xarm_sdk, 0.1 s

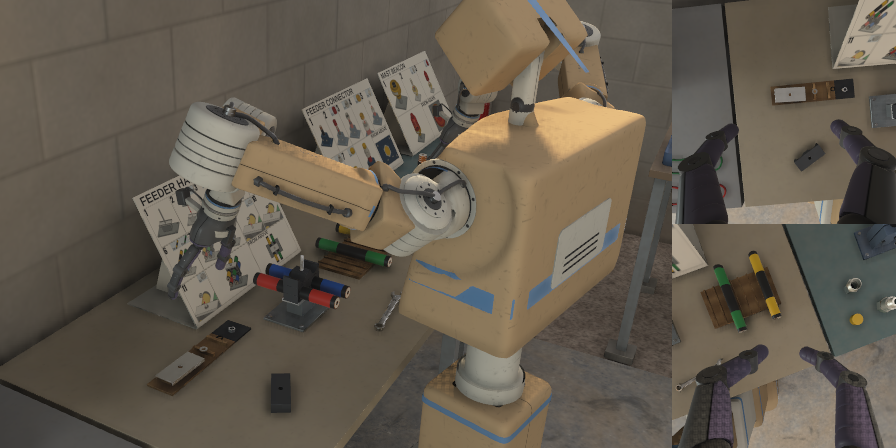R 382 -370 242, 34 -6 -94, -18 -98 0, 35, tips 0 -26 146, 0 25 146. L 389 365 245, 34 6 -94, 17 -99 0, 105, tips 0 61 146, 0 -60 147. Base. Camera -524 1096 894, 58 -69 -43, -76 -65 4
right.set_servo_cartesian([382.0, -369.6, 242.1, -179.9, -20.2, -10.3])
right.set_gripper_position(233)
right.move_thumb(0.0, -25.8, 146.1)
right.move_index(0.0, 25.4, 146.4)
left.set_servo_cartesian([388.5, 365.0, 244.9, -180.0, -20.3, 9.6])
left.set_gripper_position(707)
left.move_thumb(0.0, 61.2, 145.9)
left.move_index(0.0, -60.2, 146.7)
base.move(0.0, 0.0, 0.0)

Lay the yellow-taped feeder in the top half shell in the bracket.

right.set_servo_cartesian([381.8, -370.6, 241.7, -179.8, -20.3, -10.3])
right.set_gripper_position(232)
right.move_index(0.0, 25.5, 146.3)
left.set_servo_cartesian([388.5, 364.0, 245.3, -179.9, -20.3, 9.6])
left.move_thumb(0.0, 61.6, 145.9)
left.move_index(0.0, -60.1, 146.8)
base.move(-5.5, -12.3, 6.1)
